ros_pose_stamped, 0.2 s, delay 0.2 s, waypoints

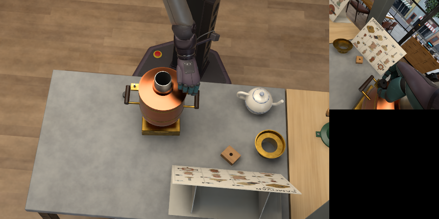R 449 189 1062, -1 0 -100, 80 60 -1, 15, tips 15 26 124, 15 68 125, 7 43 74, -10 40 66, -22 39 60. Base. Camera 1236 417 2571, -40 -16 -90, -44 90 3
pose: {position: {x: 0.4487, y: 0.1893, z: 1.0622}, orientation: {x: -0.449, y: -0.894, z: 0.002, w: 0.002}}
gripper: {position: 0.0149}
thumb: {thumb_x: 0.0154, thumb_y: 0.0261, thumb_z: 0.1244}
index: {index_x: 0.0153, index_y: 0.0684, index_z: 0.1252}
middle: {middle_x: 0.0066, middle_y: 0.0434, middle_z: 0.0741}
ring: {ring_x: -0.0102, ring_y: 0.0398, ring_z: 0.0660}
little: {little_x: -0.0217, little_y: 0.0388, little_z: 0.0597}
base: {forward: 0.0000, left: 0.0000, turn_left: 0.000}

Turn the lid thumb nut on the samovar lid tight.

pose: {position: {x: 0.4498, y: 0.1903, z: 1.0627}, orientation: {x: -0.474, y: -0.881, z: -0.001, w: 0.000}}
gripper: {position: 0.0000}
thumb: {thumb_x: 0.0158, thumb_y: 0.0328, thumb_z: 0.1236}
index: {index_x: 0.0158, index_y: 0.0625, index_z: 0.1244}
middle: {middle_x: 0.0065, middle_y: 0.0431, middle_z: 0.0739}
ring: {ring_x: -0.0103, ring_y: 0.0404, ring_z: 0.0651}
little: {little_x: -0.0215, little_y: 0.0388, little_z: 0.0598}
base: {forward: 0.0003, left: 0.0000, turn_left: 0.000}
